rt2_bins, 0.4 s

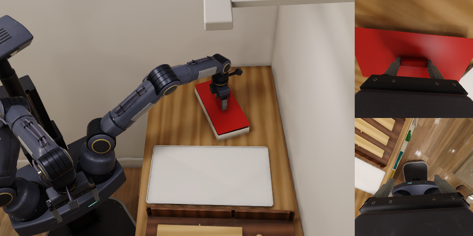R 377 6 311, 0 0 -100, 0 -100 0, 110. L 83 754 64, -1 3 -100, 96 -27 -2, 69. Base. Camera 1091 2 1358, -60 31 -74, 53 84 -8

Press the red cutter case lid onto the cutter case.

0 128 128 128 128 128 128 0 130 125 126 128 128 128 116 128 128 128
